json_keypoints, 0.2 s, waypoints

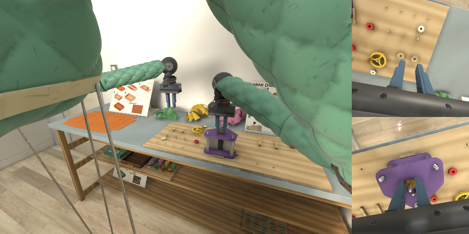R 618 -273 126, 0 0 -100, 4 100 0, 19. L 709 14 190, 0 0 -100, 3 100 0, 23. Base. Camera -77 -389 458, 84 41 -36, 42 -91 -5
{"right": {"points": [618.4, -273.1, 245.9, 617.2, -292.8, 125.9, 618.6, -253.4, 125.9]}, "left": {"points": [708.9, 14.3, 310.1, 709.4, 35.7, 190.1, 707.9, -7.1, 190.1]}, "base": [0.0, 0.0, 0.000]}

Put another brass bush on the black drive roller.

{"right": {"points": [618.3, -272.0, 243.4, 617.6, -281.9, 123.4, 618.3, -261.9, 123.4]}, "left": {"points": [709.0, 14.4, 310.1, 709.4, 35.8, 190.1, 708.0, -7.0, 190.1]}, "base": [0.0, 0.1, 0.000]}
